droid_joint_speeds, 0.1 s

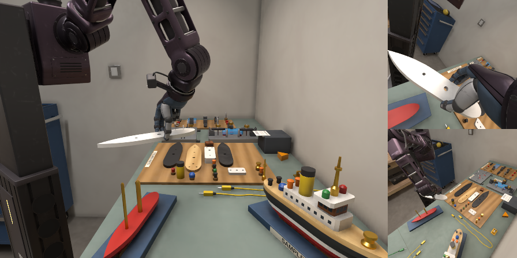R joints 28 125 -98 108 -10 53 42, 88 -430 199, -11 9 -99, 49 87 2, 44, tips 12 11 104, 20 68 105, 5 68 105, -9 35 47, -18 35 43. Torso joints 806. Base. Camera -312 -830 357, 77 58 -26, 60 -80 -1

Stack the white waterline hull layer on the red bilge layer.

[-0.04, 0.02, -0.05, -0.04, -0.40, 0.23, -0.49, 0.63, 0.000, 0.000, 0.000, 0.000, 0.000, 0.000, 0.000, 0.000, 0.000, 0.000, 0.000, 0.000, 0.000, 0.000, 0.000, 0.000, 0.000, 0.000, 0.00]
